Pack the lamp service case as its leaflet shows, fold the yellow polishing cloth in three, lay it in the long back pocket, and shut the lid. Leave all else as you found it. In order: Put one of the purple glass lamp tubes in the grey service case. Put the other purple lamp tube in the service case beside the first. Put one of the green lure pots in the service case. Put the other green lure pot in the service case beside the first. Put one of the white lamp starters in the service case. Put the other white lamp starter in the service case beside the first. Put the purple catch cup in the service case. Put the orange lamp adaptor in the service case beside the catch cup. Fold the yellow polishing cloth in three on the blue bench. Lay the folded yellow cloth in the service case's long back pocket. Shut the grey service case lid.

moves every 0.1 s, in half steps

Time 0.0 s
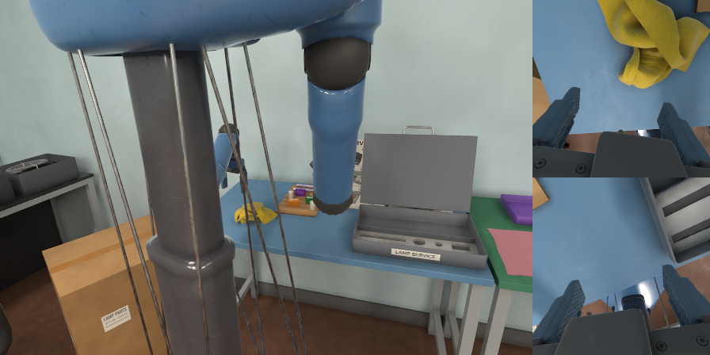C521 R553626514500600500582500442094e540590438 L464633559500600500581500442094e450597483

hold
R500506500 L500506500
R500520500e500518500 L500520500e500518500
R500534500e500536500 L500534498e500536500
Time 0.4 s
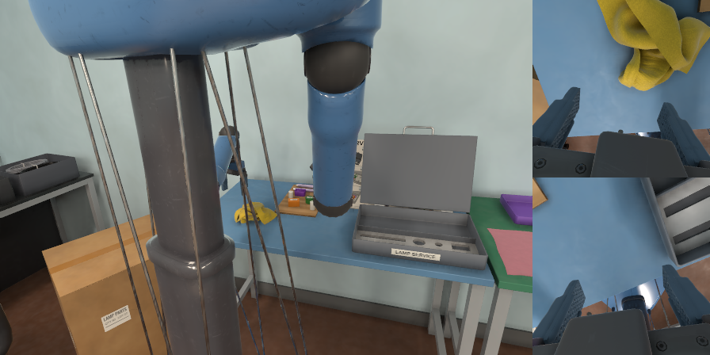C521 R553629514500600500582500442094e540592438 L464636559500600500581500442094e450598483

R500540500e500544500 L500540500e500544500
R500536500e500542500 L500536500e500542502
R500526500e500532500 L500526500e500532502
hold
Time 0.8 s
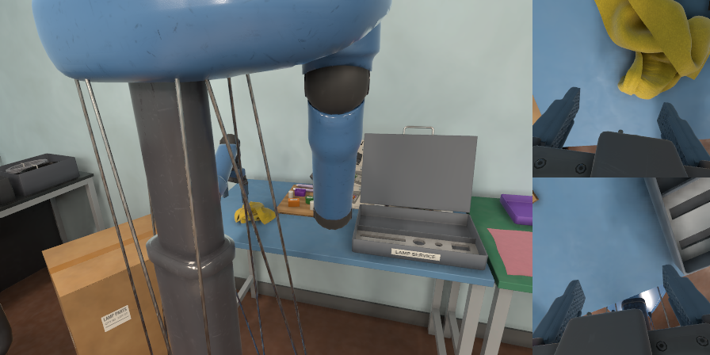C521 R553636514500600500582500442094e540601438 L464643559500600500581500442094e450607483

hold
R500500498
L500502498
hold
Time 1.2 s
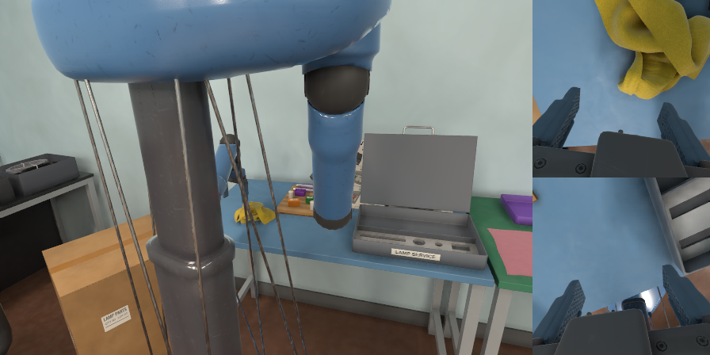C521 R553636514500600500582500442094e540601438 L464643559500600500581500442094e450607483

B500500501
B503502507
B507506518
B511511531
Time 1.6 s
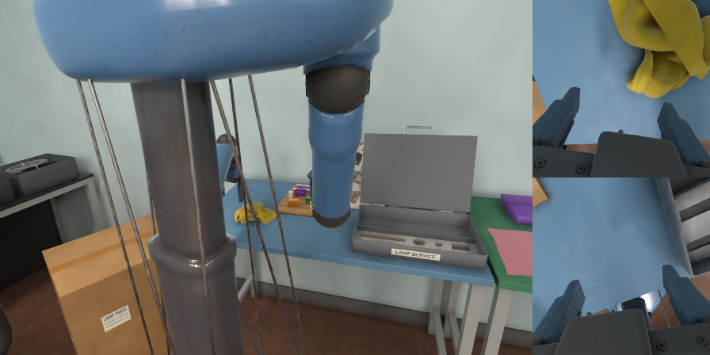C521 R550636518500600500584500445094e540601442 L459643560500600500584500445094e448607484

B515514542
B519518552
B522521560
B523523567
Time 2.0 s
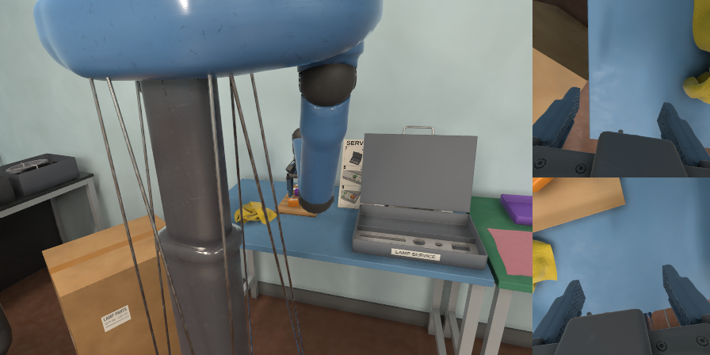C521 R529636542500600500592500460094e533601462 L432643567500600500592500460094e436607490

B524524572
B525525574
B526525574
B525525572
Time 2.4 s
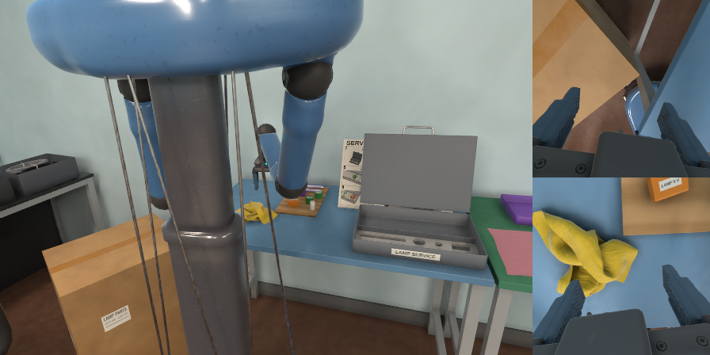C521 R495636565500600500598500482094e518601489 L395643568500600500598500482094e417607493

B524523569
B522521563
B519519556
B516516547
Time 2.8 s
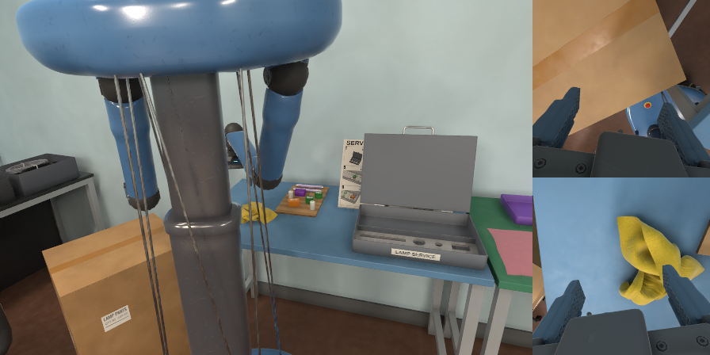C521 R463636579500600500600500501094e499601509 L365644563500600500600500501094e400607493

B512511536
B509507524
B504504512
hold
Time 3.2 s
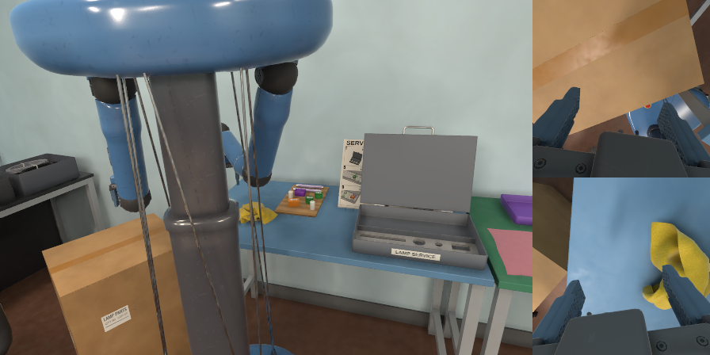C521 R452636582500600500600500508094e491601515 L355644560500600500600500507094e393607492

hold
hold
hold
hold
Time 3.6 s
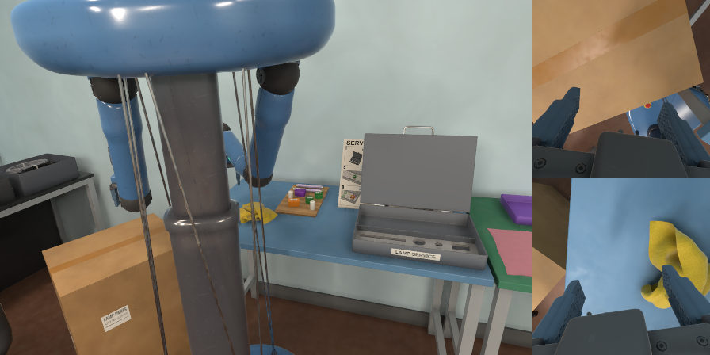C521 R453636581500600500600500507094e491601515 L356643559500600500600500507094e393607492

hold
hold
hold
R504500500500502500460 L501498498500500500460
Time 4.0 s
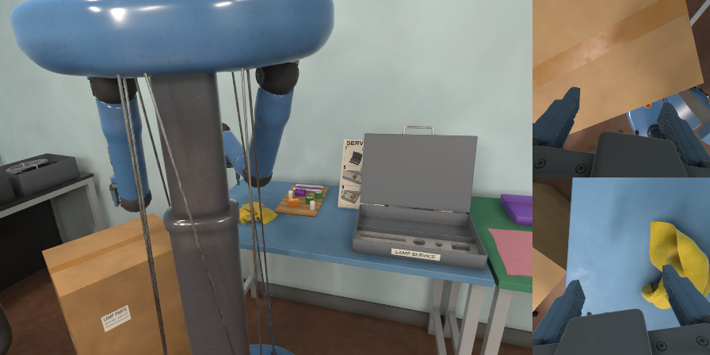C521 R453636582500600500600500507094e491601515 L356643559500600500600500507094e393607492

R516502508502510501460 L503500499502504501460
R529506518502520501460 L503500502503510502460
R541510525502528501500 L504500500502512504500
R551510528503534502500 L506500501504514505500
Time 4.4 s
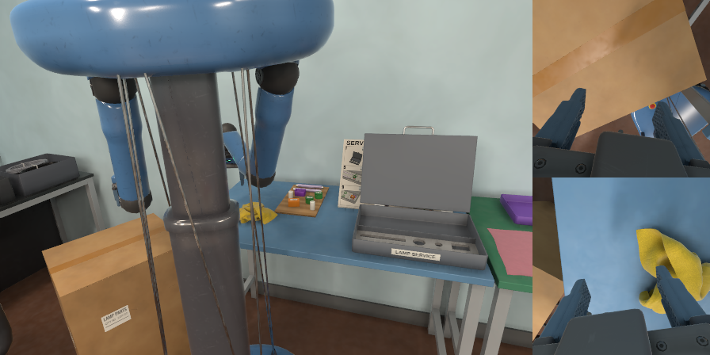C521 R460638586499600501599501490073e494601516 L357644559498600502600502500074e394607491

R554510530503536502460 L507500504504516505460
R554510530503536502469 L506500501504516505464
R554510530503536502500 L506500501504516505500
R551510531503536502500 L506500501505516503500
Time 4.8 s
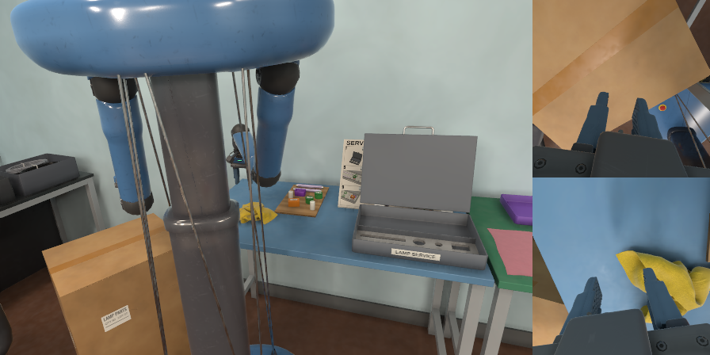C521 R473640593498600504593504463044e498602517 L358644560495600506599506487030e395608488

R553508532503536502500 L506500501505516503500
R554508530503536502500 L506500501504514505500
R554508530503536502500 L506500501504514505500
R554508530503536502500 L506500501504516505500
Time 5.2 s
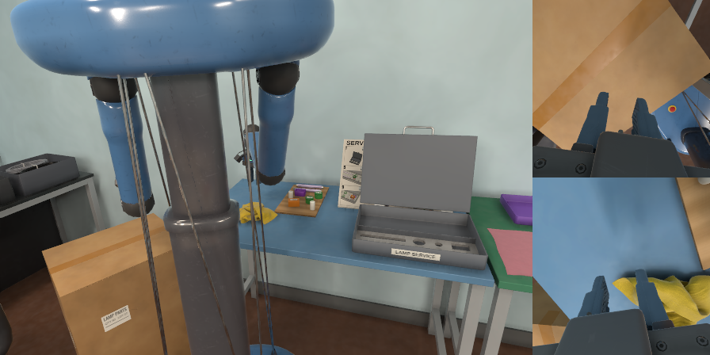C521 R485642600497600507579506438034e502601519 L359644560493599510597509476030e397609486

R554506530504536500500 L508500502504516505500
R554506530504534500500 L508500502505516503500
R554506530503534502500 L506502501503516502500
R553506532503536502500 L506500501504516505500
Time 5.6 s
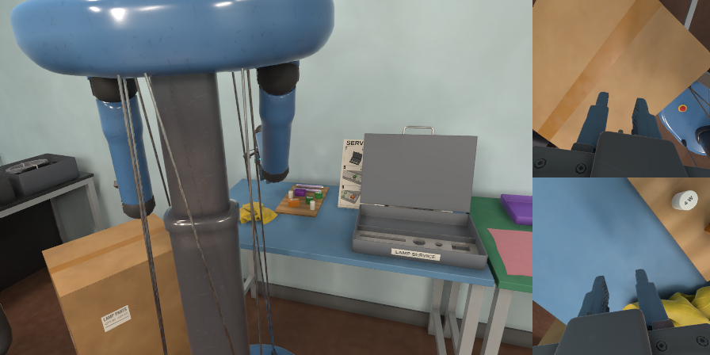C521 R497644607498599510559509420034e506600522 L361644561491599514593513464030e398609483

R553506532503536502500 L506500501504514505500
R552506529503536502500 L506500501504514505500
R552504529503536502500 L506500501505516503500
R552502529503536502500 L506500501505516503500
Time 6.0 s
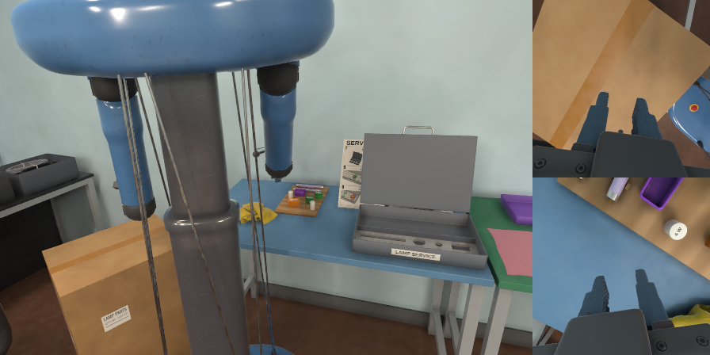C521 R509645614500599512534512407034e509598527 L362644561490598519587517454030e400609481

R552502529503536502500 L506500501504516505500
R552502529503536502500 L508500502504516505500
R552504529503536502500 L508500502502514504500
R554502530503536502500 L506500501504514505500
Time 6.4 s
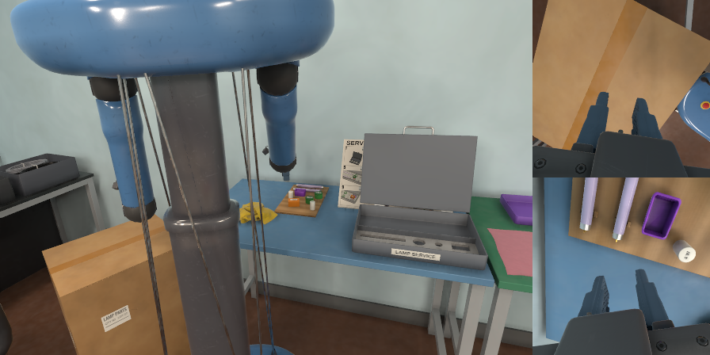C521 R520646620501599515506514401034e514594532 L364644562489597523581522445030e401609478

R554502530503536502500 L506500501505516503500
R553502528504536500500 L506500501505516503500
R553502528504534500500 L506500501504514505500
R551504528502532501500 L506500501502514504500
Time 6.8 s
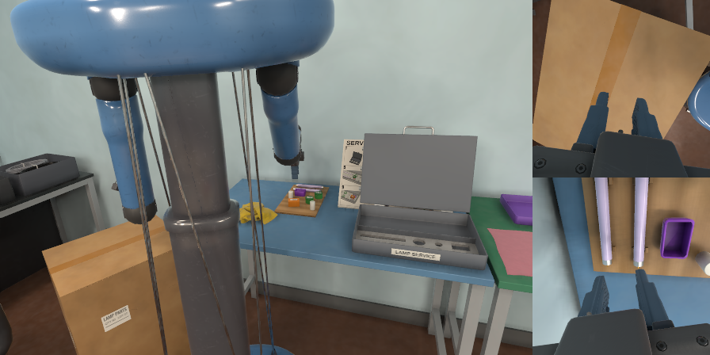C521 R533647627504599516479517404034e518590537 L365644562489596527573526437030e402610476

R542502523502526501500 L505500503503512502500
R530500516502518501500 L503500502503508502500
R514500508502510501500 L503500499
hold
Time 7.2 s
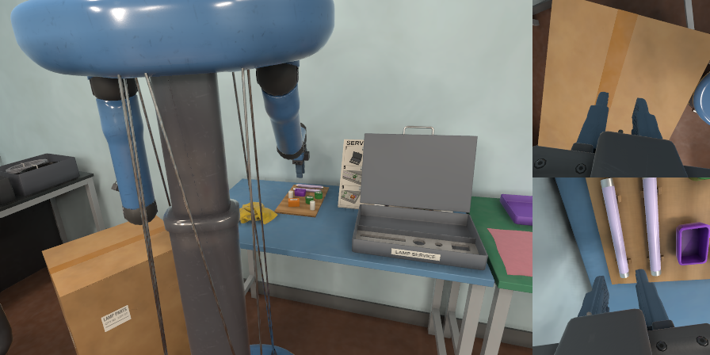C521 R538647630505599516467517407034e521586542 L366644563489595529569528433030e403610474

hold
R500498500
E498500
E483499
E455498
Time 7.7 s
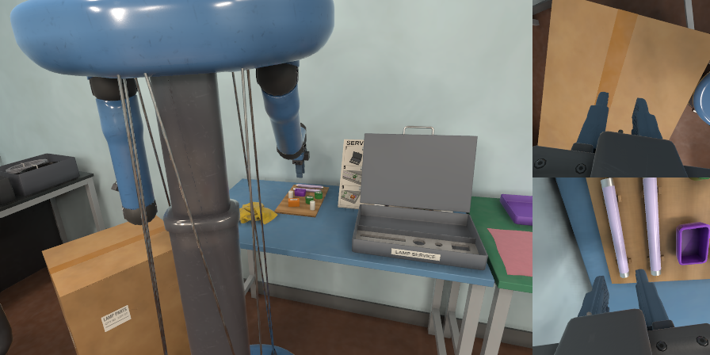C521 R538647630505598516467517407034e521586542 L366644563489595529569528434030e403610474

E422497
E392497
E371496
E364496
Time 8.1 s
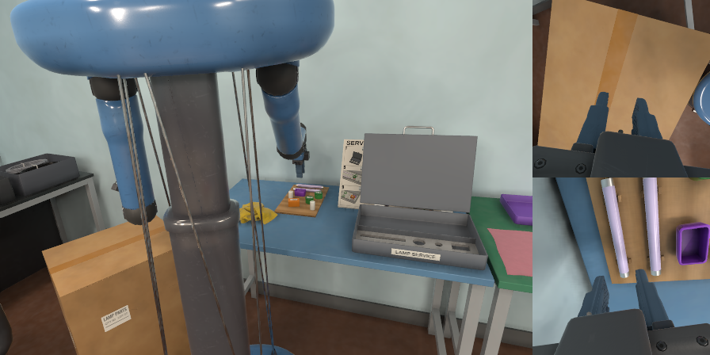C521 R538647630505598516468517407034e521586542 L366644563489595529569528434030e403610474

E372496
E393496
E425497
hold
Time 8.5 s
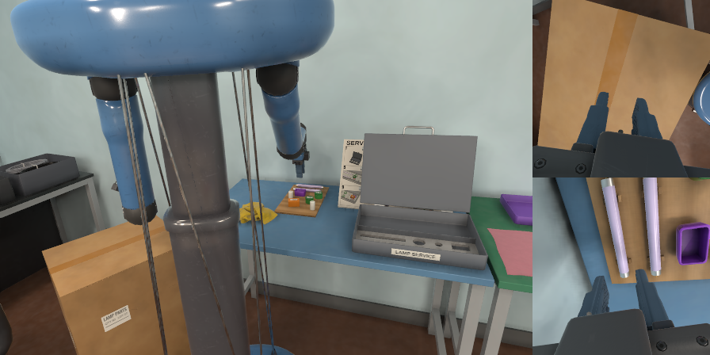C521 R538647630505598516468517407034e521586542 L366644563489595529569528434030e403610474

hold
hold
hold
hold
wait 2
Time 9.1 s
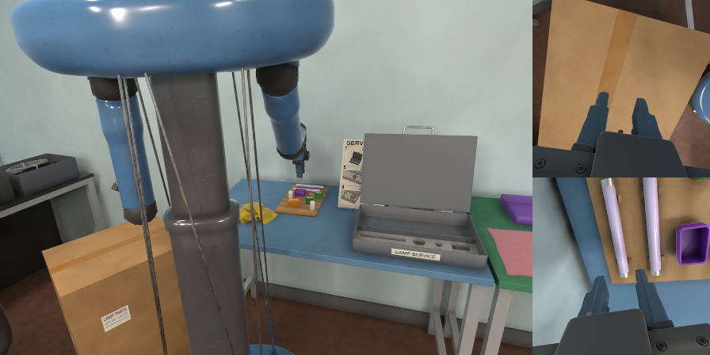C521 R538647630505598516468517407034e521586542 L366644563489595529569528434030e403610474

R522518494500500500494
R541538489
R548548488500502500500
R542550491
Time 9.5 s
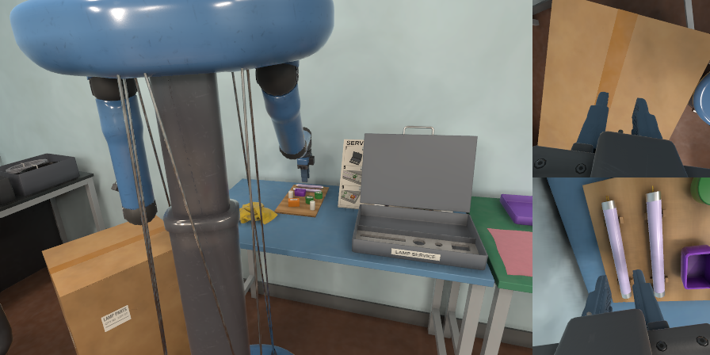C521 R545654628506599516467517407028e524586542 L366644563489595529569528434030e403610474

R526546499
R511540504
R502522504
R500506500
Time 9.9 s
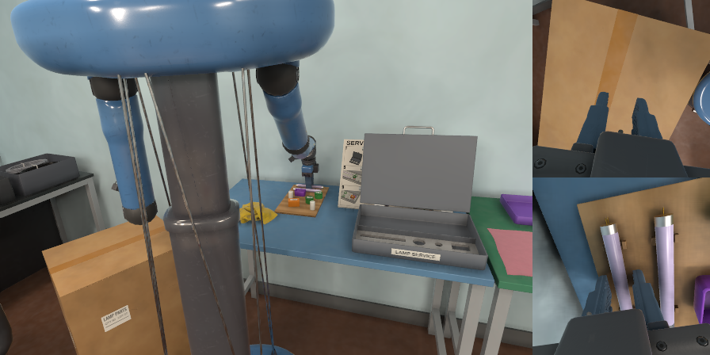C521 R549663629506599516467517407028e526582545 L366644563489595529569528434030e403610474

hold
R499498498500500500483
R500498500
hold
